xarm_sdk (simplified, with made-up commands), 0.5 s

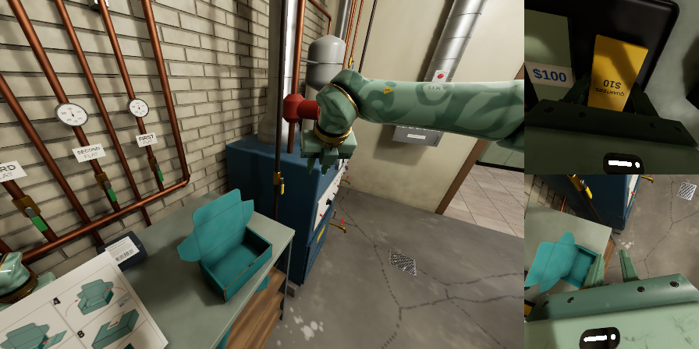R 572 -104 1266, 48 0 -88, 1 -100 1, 28. L 339 663 869, 0 1 -100, 83 -55 0, 70. Base. Head 5 28. Camera 134 8 1477, 88 8 -47, 9 -100 0
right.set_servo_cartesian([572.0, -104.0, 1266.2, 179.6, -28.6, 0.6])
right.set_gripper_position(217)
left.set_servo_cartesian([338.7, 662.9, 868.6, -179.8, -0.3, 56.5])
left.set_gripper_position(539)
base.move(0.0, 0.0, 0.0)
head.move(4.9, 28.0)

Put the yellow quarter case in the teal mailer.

left.set_servo_cartesian([340.0, 661.3, 902.7, -179.9, -0.3, 56.6])
left.set_gripper_position(493)
